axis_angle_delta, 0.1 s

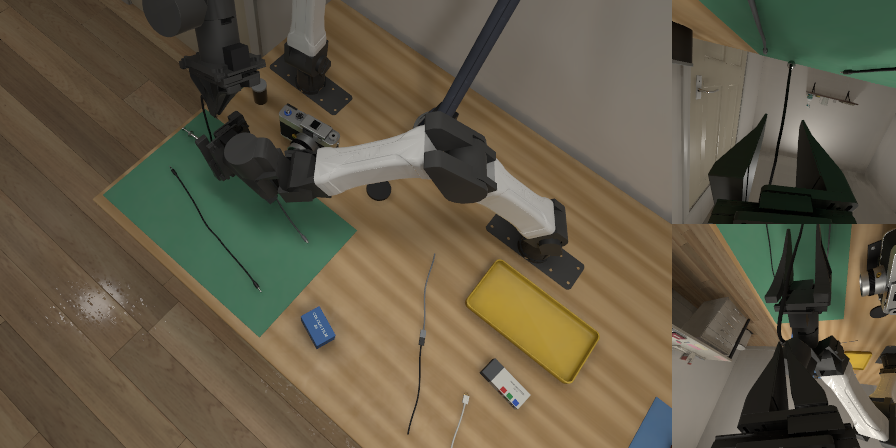R 358 -238 262, 34 37 -86, -94 16 -30, 6. L 347 -290 86, -10 -97 -24, 100 -9 -3, 42. Camera 612 180 911, -33 -21 -92, -65 76 5

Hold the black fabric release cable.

right position: 0.0 0.0 0.0; gripper: 0.0
left position: -0.2 -1.1 -0.2; rotation: -0.64 -0.53 -0.55 0.2
